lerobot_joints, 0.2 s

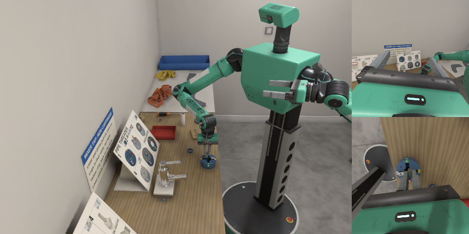R joints 49 37 -79 117 54 -90 24, 433 -118 951, 1 0 -100, 78 -62 1, 11. L joints 37 71 -5 126 -54 44 -27, 483 243 1490, 42 -91 -7, -91 -41 -7, 110. Torso joints 822. Base. Camera 1273 736 1899, -51 -69 -51, -79 61 -4
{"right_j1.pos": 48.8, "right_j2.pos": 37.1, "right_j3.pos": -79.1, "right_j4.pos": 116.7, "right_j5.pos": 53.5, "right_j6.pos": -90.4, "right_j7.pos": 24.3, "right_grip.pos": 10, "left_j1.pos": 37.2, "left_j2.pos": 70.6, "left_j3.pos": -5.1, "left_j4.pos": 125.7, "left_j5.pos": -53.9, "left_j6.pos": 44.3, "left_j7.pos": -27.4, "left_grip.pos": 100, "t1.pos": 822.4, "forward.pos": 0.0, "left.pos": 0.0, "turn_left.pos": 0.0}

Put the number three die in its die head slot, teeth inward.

{"right_j1.pos": 46.9, "right_j2.pos": 35.3, "right_j3.pos": -79.2, "right_j4.pos": 114.4, "right_j5.pos": 52.3, "right_j6.pos": -90.2, "right_j7.pos": 28.4, "right_grip.pos": 0, "left_j1.pos": 37.3, "left_j2.pos": 70.6, "left_j3.pos": -5.1, "left_j4.pos": 125.8, "left_j5.pos": -53.9, "left_j6.pos": 44.2, "left_j7.pos": -27.3, "left_grip.pos": 100, "t1.pos": 822.5, "forward.pos": 0.0, "left.pos": 0.0, "turn_left.pos": 0.0}
